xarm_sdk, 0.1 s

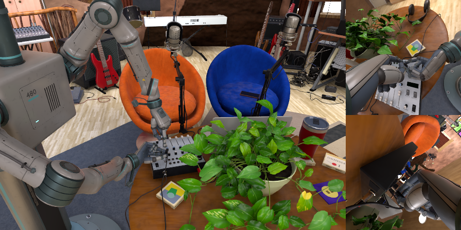R 438 238 101, 90 42 -4, -43 90 -13, 8, tips 14 34 122, 24 59 122, 7 55 123, -8 29 64, -17 31 56. L 388 270 163, -29 0 -96, -91 31 27, 0, tips 32 -78 95, 29 -110 116, 6 -29 74, -8 -26 69, -19 -29 64. Camera 718 -512 797, -26 81 -53, 95 31 0
right.set_servo_cartesian([438.3, 237.5, 100.7, -108.7, 82.4, -83.4])
right.set_gripper_position(75)
right.move_thumb(14.1, 34.1, 122.3)
right.move_index(23.5, 59.1, 122.2)
right.move_middle(6.7, 55.5, 122.7)
right.move_ring(-7.6, 28.6, 63.5)
right.move_little(-17.2, 31.3, 56.3)
left.set_servo_cartesian([388.4, 269.8, 162.5, 164.0, -5.2, -107.3])
left.set_gripper_position(0)
left.move_thumb(32.5, -78.3, 94.7)
left.move_index(29.2, -110.0, 116.0)
left.move_middle(5.5, -28.5, 74.3)
left.move_ring(-8.1, -26.3, 69.1)
left.move_little(-19.0, -28.7, 64.3)

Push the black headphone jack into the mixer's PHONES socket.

right.set_servo_cartesian([438.2, 237.6, 100.8, -108.9, 82.4, -83.5])
right.set_gripper_position(0)
right.move_thumb(15.5, 45.4, 118.6)
right.move_index(23.0, 57.8, 122.0)
right.move_middle(5.5, 48.4, 119.8)
right.move_ring(-7.8, 28.3, 63.1)
right.move_little(-16.8, 31.4, 56.9)
left.set_servo_cartesian([388.1, 269.8, 161.7, 164.1, -5.2, -107.4])
left.move_thumb(32.4, -78.5, 94.9)
left.move_index(29.4, -110.3, 115.5)
left.move_middle(5.5, -28.5, 74.2)
left.move_ring(-8.3, -26.0, 68.8)
left.move_little(-18.6, -28.9, 64.3)
